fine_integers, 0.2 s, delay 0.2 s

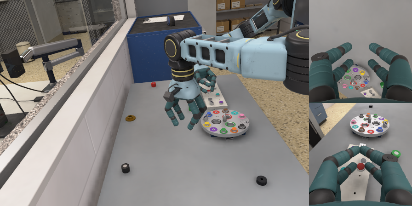R 375 -232 65, -24 89 -39, 97 26 0, 0, tips 19 -8 131, 19 5 130, -19 16 131, -19 -15 131. L 506 153 145, 0 1 -100, 84 -54 0, 30, tips 18 23 131, 19 -23 131, -19 -22 131, -19 23 131. Base. Camera 540 767 531, 7 -88 -46, -99 -2 -11
37492,-23190,6469,-12662,-16455,-8333,0,1859,-760,13065,1857,537,13047,-1857,1573,13078,-1857,-1479,13085,50642,15252,14505,-27520,-14942,-136,2978,1848,2282,13098,1857,-2316,13105,-1857,-2244,13122,-1857,2318,13104,0,0,0

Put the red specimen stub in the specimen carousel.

37471,-13945,7767,-12642,-16437,-8346,0,1859,-586,13004,1857,123,12936,-1857,1111,12999,-1857,-990,12915,50650,15255,14494,-27520,-14941,-134,2960,1848,2324,13096,1857,-2364,13123,-1857,-2264,13083,-1857,2355,13095,-7,4,-1
